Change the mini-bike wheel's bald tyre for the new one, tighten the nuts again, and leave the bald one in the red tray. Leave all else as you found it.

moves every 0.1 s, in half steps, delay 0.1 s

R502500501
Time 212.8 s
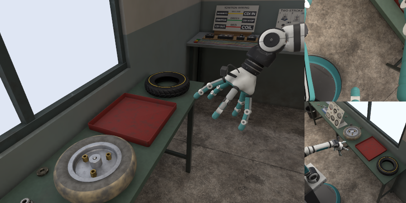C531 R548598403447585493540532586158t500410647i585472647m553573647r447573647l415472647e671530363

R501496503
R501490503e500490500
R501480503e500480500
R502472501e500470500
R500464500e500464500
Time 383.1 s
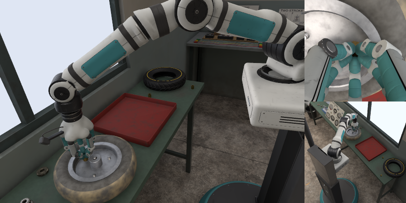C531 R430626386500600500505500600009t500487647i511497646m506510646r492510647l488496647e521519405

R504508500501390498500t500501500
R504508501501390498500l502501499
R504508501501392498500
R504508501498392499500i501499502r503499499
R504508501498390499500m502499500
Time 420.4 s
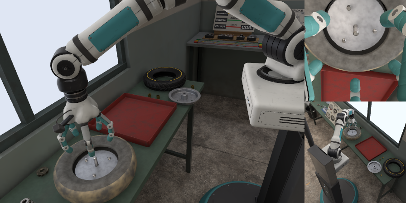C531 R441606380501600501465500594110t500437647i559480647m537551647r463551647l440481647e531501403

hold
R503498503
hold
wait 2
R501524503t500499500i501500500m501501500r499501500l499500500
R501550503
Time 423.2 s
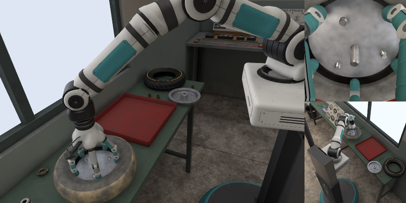C531 R441630381500600500464500593122t500430650i565478651m541555651r459555651l434477650e524513402

Rt500472491i534491487m519528489r482527490l470492490
R504510500t500470490i537491485m520530487r481529488l468491488
Rt500469489i540490483m522532485r479531485l466490486
R504508501t500467489i542489482m523534484r478533484l463490485
R504506501t500466488i545488479m525536481r476535482l461489483
R504500501t500465488i547487478m526538480r475538481l459488482
R504488501t500464487i550487475m528540477r473539478l456487480
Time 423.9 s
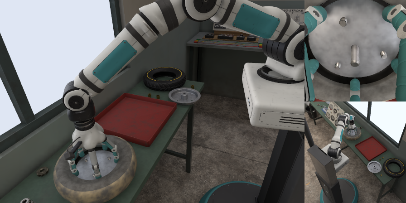C531 R441630381500600500465500594122t500431649i565478651m541555651r459556651l434478650e524512402

R502472501t500463486i552486473m529542475r472541476l454487478
R502450501t500462486m530544473r470543474l452486476
R503430503t500461486i553486473m530544473r469544473l450485474
R507416509499494502500t500460486i553485472r468544472l448483472
R507408522499488502500i554485472m530544472
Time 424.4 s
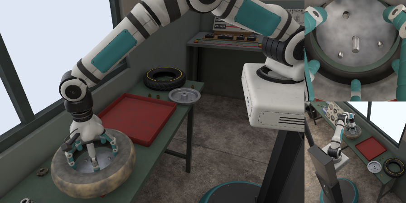C531 R441620381500600500464500593123t500432648i565479650m541557650r460557650l434480650e527508402

R514416548500484500500t500459486
R522432575500482500500
R528458594500482500500t500459485i554484472
R529480601500484500500t500458485
R531492604501484498500
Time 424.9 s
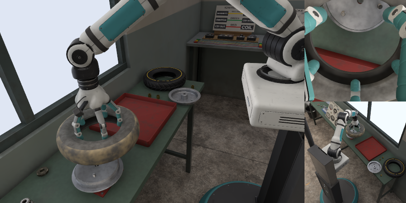C531 R446604399500600500450500586123t500432647i565479650m541557650r459557650l434479650e535494410

R532494605501482498500
R532494605500482500500
R532494605500484500500l448482472
R532492605500484500500
R532494607500484500500
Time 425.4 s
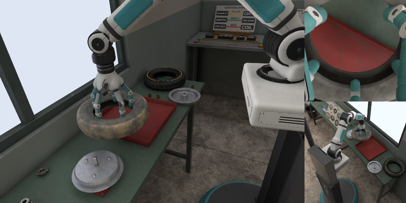C531 R454604426500600500436501577123t500432647i565479650m541557650r459557650l434479650e540488422

R530494606500484500500
R531494604500484500500
R531494602502482501500
R530494600502484501500
R526494587500486500500m532544472
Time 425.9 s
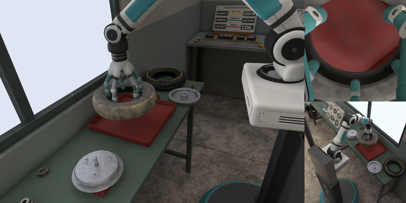C531 R461604454500600500424500565123t500432647i565479650m541557650r459557650l434479650e544485434

R524494576500488500500
R519494561502490501500
R515494544502494501500
R508494523
R503494508500500500500
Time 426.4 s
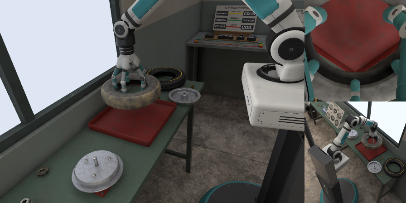C531 R466604471500600500419500558123t500432647i565479650m541556650r459557650l434479650e546485441

hold
Rl449482472
hold
hold
Rm532544473l449481473
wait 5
Rr468544472
hold
Ri554483472
hold
R503522499
R503562499
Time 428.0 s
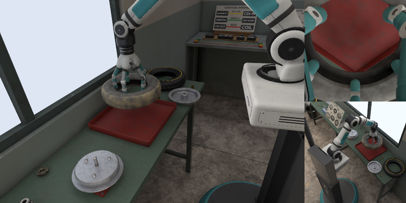C531 R466604471500600500419500558123t500432647i565479650m541556650r459557650l434479650e546485442

R501588496
R501588496
R501576496
R503564499
R502550501
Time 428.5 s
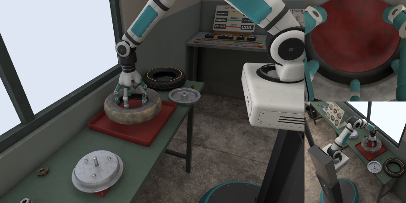C531 R466626470500600500419500558123t500432647i565479650m541556650r459556650l434479650e537495444

R504538501
R504524501
R504516501
R502506501l449480472
hold
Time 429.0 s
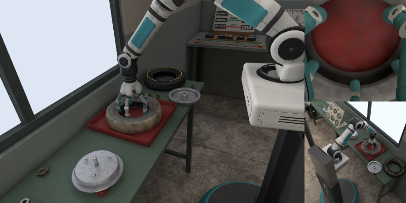C531 R466636470500600500419500558122t500432647i565479650m541556650r459556650l434479650e533501446

hold
Rm533544472
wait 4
Rm533544472
hold
Ri554484472r469545472
hold
R504504501t500470492i538489484m524531484r478532484l465487485
Rt500495498i515496494m509512494r492512494l488495495
Rt500500499i506499496m503505496r497504496l497499497
Rt500501500i501500498m500501498r500501498l501501498
Rt500503500i499500499m500499499r501499499l502500499
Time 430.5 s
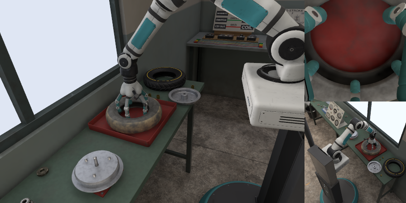C531 R466637470500600500419500558121t500432646i564479647m540556648r459556647l435479647e533501446

R502500501t500504500i497501499m498498499r502497499l503501499
R503498499t500504500m498498500r503497500l504501500
R504494500t500503500i497501500m498497500r503497500l504501500
R504492500t500510500i483506499m490485499r511485499l517506499
R504480501t500497500i499500500m500500499r500499500l501500500
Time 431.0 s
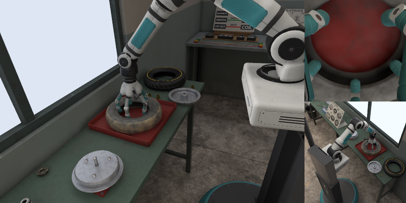C531 R466636470500600500419500558112t500437647i560480647m538553647r463552647l439480647e533501446

R502464501t500499500m501501500r499501500l498500500
R502446501
R504432501501502503500i504499500m501502500l497499500
R509420514503506510500
R517414532506508517500
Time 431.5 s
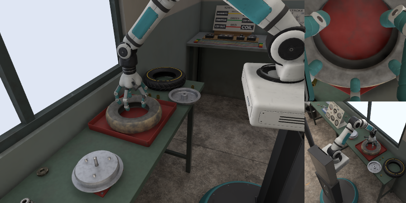C531 R466624470498600501419498559109t500437647i559480647m537551647r463550647l440481647e538494444

R528428556511510526500
R537450576516510532500
R542474591516510530500
R544490596516510525500
R543498598511510515500
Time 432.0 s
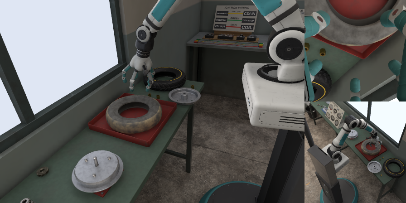C531 R474610489475596513428472564110t500437647i560481647m537551647r463550647l440481647e554480445

R543498598509510505500
R543500598506512500500
R543500598504512500500
R543498598504512500500
R544498596505512498500
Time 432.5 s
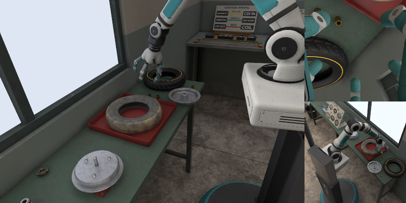C531 R485610516472594522437465569110t500437647i560481647m537551647r463550647l440481647e559481454

R542498598503510497500
R542498598500510496500
R542498598492510488500
R541496599484512481500
R538498596476510478500
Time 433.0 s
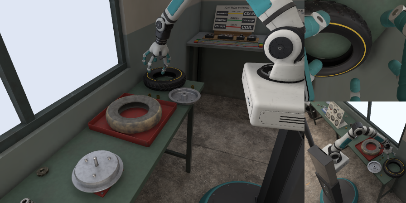C531 R496610542480596521441471576110t500437647i560481647m537551647r463550647l440481647e561487466

R536498591474510477500
R533498581477508481500
R530498572482508485500
R526498559488506491500
R521498545493506495500
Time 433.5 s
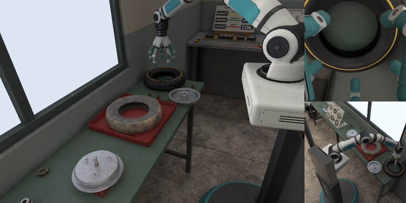C531 R505610564498600501445498584110t500437647i560481647m537551647r463550647l440481647e559506484

R515496527
hold
hold
R501498498
hold
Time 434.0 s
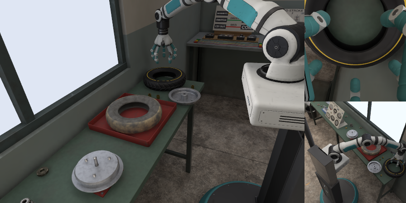C531 R508610569500600499447500585110t500437647i560481647m537551647r463550647l440481647e559513488

R501502498t500499500i501500500m501501500r499501500l499500500
R501514496
R501528496
R502542494
R500552494
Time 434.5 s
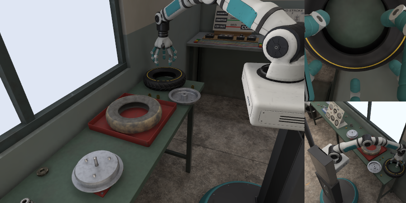C531 R508615569500600499447500585111t500436647i560481647m538552647r463551647l440481647e559514489

R500560494
R501562496
R501558496
R501550498
R501540498
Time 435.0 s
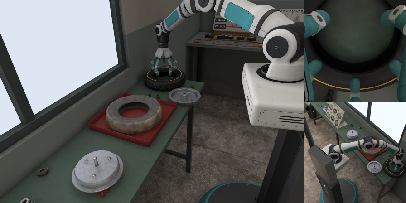C531 R508631569500600499447501585111t500436647i560481647m538552647r463551647l440481647e557522492

R503530499
R503514497
hold
hold
hold
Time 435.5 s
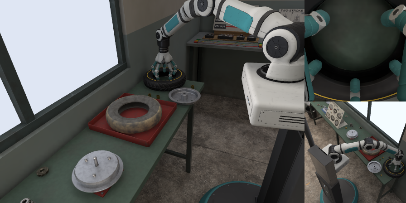C531 R508636569500600500447500585111t500436647i560481647m538552647r463551647l440481647e556526493

R501498498
hold
R501502498t500496500i504499500m502503500r498503500l496499500
R501506496t500493500i507497500m504506500r496506500l493498500
R501506496t500490500i510497500m506508500r494509500l490497500
R501504498t500489500i511496500m507509500r493510500l489496500
R501504498t500486500i514495500m509512500r491513500l485495500
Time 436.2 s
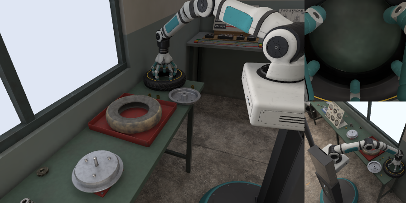C531 R508638569500600500447500585121t500430647i565479647m540555647r460554647l435479647e556527493

R501506498t500484499i520494498m512517498r487518498l480493498
Rt500480497i523493496m514519496r485521496l477493496
R503510497t500478495i525493494m516522494r484524494l475492494
R503512497t500477493i528492492m518525492r482526491l472492492
R503514497t500476493i531491490m519527490r481529489l470491490
Rt500475492i533491489m521529488r479531487l467490488
Rt500474492i536490487m523532486r478533485l465489486
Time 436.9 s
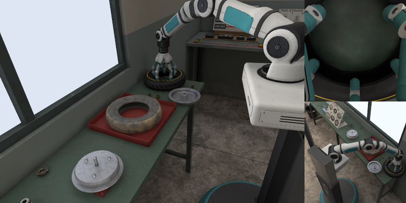C531 R508637569500600500447500585122t500429649i565478650m540555651r460554651l434478651e556527493

R503512497t500473492i538489485m524534484r476536483l462489485
R501510498t500472492i541488483m526536482r475538481l460488483
R501508498t500471491i543487481m527538480r473540479l457487481
R501506498t500470491i546487480m528540478r471542477l455486479
R501496498i547486478m530541476r470543474l453485477
R501482498t500469490i549485476m531543474r469545472l450484475
R501460498t500467490i551484474m532544473r468545471l449483473
R503436499t500466489i552483472m532544472r468545472l448482472
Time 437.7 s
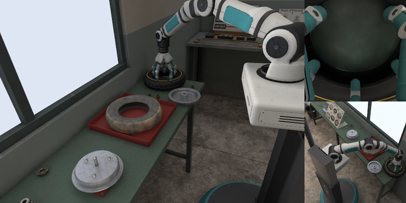C531 R508636569500600499447500585123t500431648i565480651m540557650r460556650l434480650e556526493

R502416494500496500500i553483472
R498406489500488500500t500464488m533543472
R490404470500484500500i553482472l448481472
R482410446500482500500t500463487
R474428423500482500500t500462487
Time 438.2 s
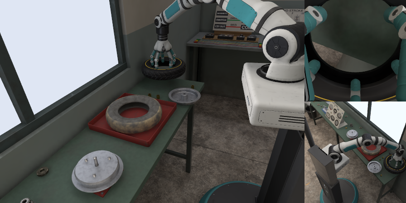C531 R506615565500600500440500580123t500431648i565480651m540557650r460557650l434480650e558513488

R470452407500482500500t500461486r468544472l448480472
R466474399500482500500i552481472
R465486396500482500500t500460486
R465492396500482500500t500460485
R466494395498482499500t500459485m534543472
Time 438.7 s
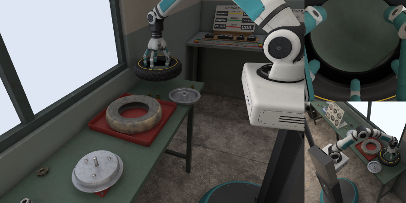C531 R497608540500600500427499568123t500431648i565480651m540557651r460556650l434480650e557496474

R466494395498482499500t500459484l448480472
R466492395500482500500
R465492396500482500500t500459484m534543472
R467492397498482499500l449480472
R467494397498482499500
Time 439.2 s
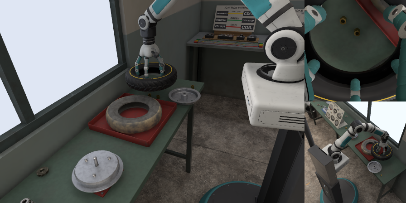C531 R487608512500600501417500555123t500430647i565479651m541556651r460556650l434480650e554488460

R465494396499482502500l449479472
R465494396499482502500i552482472
R467492397498482499500
R467494397498482499500
R467494397500482500500
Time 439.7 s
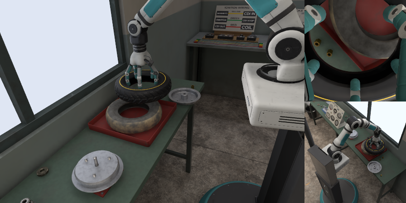C531 R477607484500600500409500541122t500430647i565479650m540556651r460555650l434479650e551484448

R465494396500482500500
R464492398499482502500
R466494399497482501500
R466494399498482499500
R466494399500482500500
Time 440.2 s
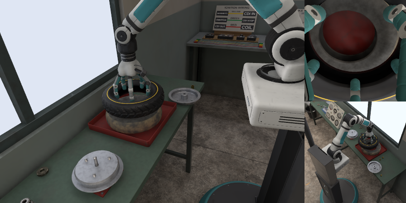C531 R468608456500600500403500525122t500430647i565478650m541556651r460555650l434479650e547483437

R466492399499482502500
R469494398499480502500
R468494400498480499500
R466494399498482499500
R464492400499482502500
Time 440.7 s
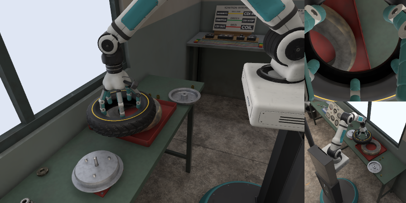C531 R458608429501600500400501507122t500430647i565478650m541556651r460555650l434479650e542486425

R466494399499482502500
R466492399499482502500
R468494400498482499500
R468492400498482499500
R467494403499482502500
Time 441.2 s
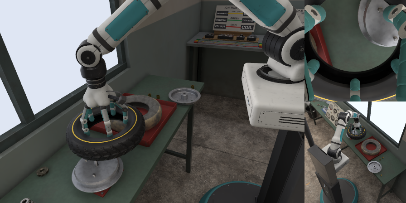C531 R448608401501600501400501491122t500430647i565478650m541556651r460555650l434479650e536492413

R469496409499484502500
R477510427499486502500l449479472
R485526451499488502500
R492534476499490502500
R499530491
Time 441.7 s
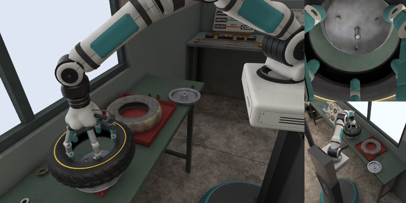C531 R441611382500600501402500478122t500430647i566478650m541556651r460555650l434479650e530502403

R503518499i552483472
hold
hold
hold
hold
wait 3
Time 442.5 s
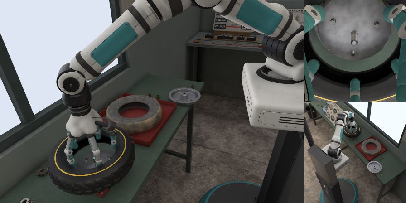C531 R440617381500600501403500476122t500430647i566478650m540556651r460555650l434479650e528505402

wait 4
R503504503
R505516504r469546472
R506520502
R504514501
R502508501i552484472
R504506501
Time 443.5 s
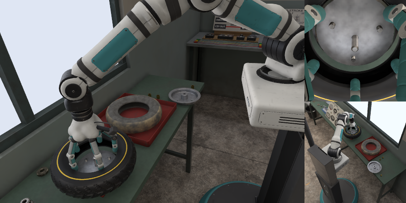C531 R441622381500600501403500476122t500430647i566478650m541556651r460555650l434479650e527507402

R504506501
R504506501
R502508501
R502512501
R502514501
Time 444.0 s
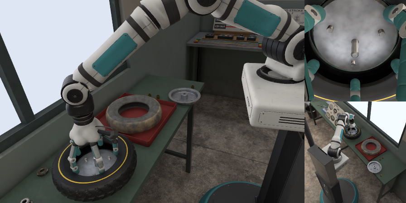C531 R441626381500600501403500476122t500430647i566478650m541556651r460555650l434479650e526509402

R503512503
R503510503
R504508501i553484472
R504506501l449479472
R503508499m533544471
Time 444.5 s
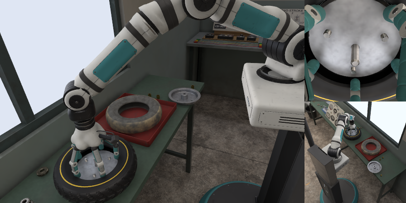C531 R441630381500600500403500476122t500430647i566478650m541555651r460555650l434479650e525512402

hold
R504506500503500499500i553485472
Rr469547472
Rt500461486
hold
hold
Rt500462486i553486472
hold
R504506500m533545472
Rr470548472
hold
Rl449481472
Ri553487472
hold
hold
Rt500463487
hold
Ri554487473
hold
Rr471548472
Rm533545472
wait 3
Rt500464488i554488473
hold
hold
Rm532545472r471548472
hold
Rl448481472
hold
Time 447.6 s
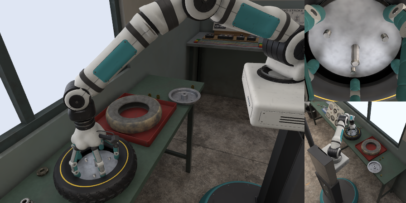C531 R441630381500600500403500476122t500429647i565478650m540555650r460555650l434479650e524512402

hold
R504508500t500491498i523496492m513519492r488521492l478492492
Rt500502500i508499496m505507496r495508496l492497496
Rt500507500i502500497m501502497r499503497l498499497
R503506499t500510500i498501498m499498498r501499498l502500498
R503504499t500511500i495502499m497495499r503496499l506501499
R504502500t500508500i492503500m495493500r505494500l509503500
R504496501t500506500i490503500m494492500r506492500l511504500
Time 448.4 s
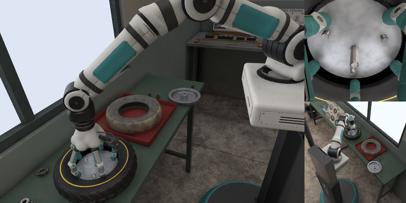C531 R440631381500600500403500476110t500440647i562480647m538552646r462552647l438480647e524513402

R506488502i489504500m493491500r507491500l511504500
R504474501t500503500i489504500m493490500r507491500l511504500
R505460504t500505500i489504500m493490500r507491500l511503500
R507442509499502502500t500508500i489503500m493490500r507491500l511503500
R514434518499504502500t500510500i495501500m497496500r503496500l505502500
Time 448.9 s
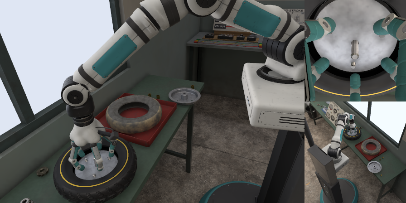C531 R441625381500600500403500476084t500447647i546485647m528539647r471540647l454485647e526510402

R532444545498510506500t500510500i495501500m497496500r503495500l505502500
R552464571498514512500t500505500i496501500r502497500l503501500
R564482589497514520500t500507498i489504497m493491497r507490497l511504497
R568492591495514524500t500521492i470510487m481475487r519474487l531510487
R568496591497516525500t500501500i501500500m500501500r500501500l499500500
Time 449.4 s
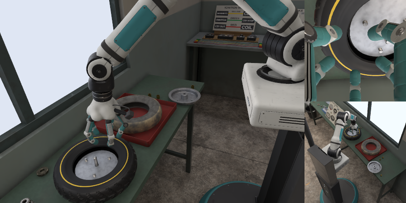C531 R452615397488599498402488486061t500460646i536488645m522530645r478530646l464489646e537491410

R567498592500516523500i508497503r495507503l492497503
R567500592500516522500
R567500592500516517500
R565498592500516511500m502502501l497499500
R565498592502516505500
